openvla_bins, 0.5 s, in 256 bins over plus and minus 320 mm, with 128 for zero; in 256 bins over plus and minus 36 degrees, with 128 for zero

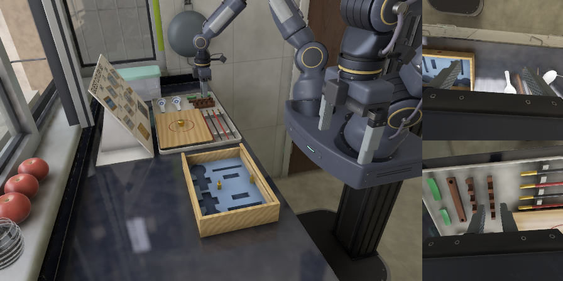R -30 -208 1264, 3 85 52, 23 50 -83, 26. L 241 -3 527, 4 85 52, 23 50 -84, 110. Base. Camera 557, -4 -85 -52

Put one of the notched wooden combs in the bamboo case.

128 134 133 128 128 128 60 128 128 128 128 128 128 255 128 128 128
